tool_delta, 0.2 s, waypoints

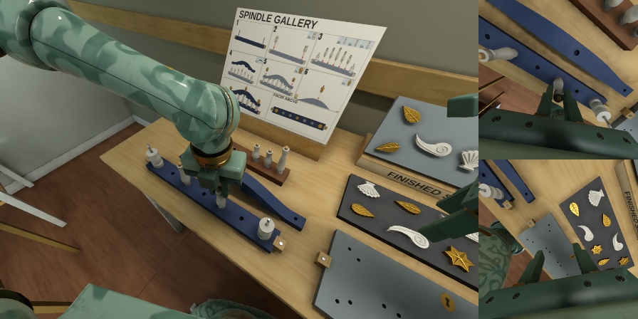R 289 241 94, 0 100 1, 81 -1 59, 56. L -46 349 201, 0 100 -1, 97 0 -24, 20. Base. Head 13 50. Camera 449, 0 76 64, 100 0 0

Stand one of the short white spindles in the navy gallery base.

R500500501 L517506461500500500500 B500500500
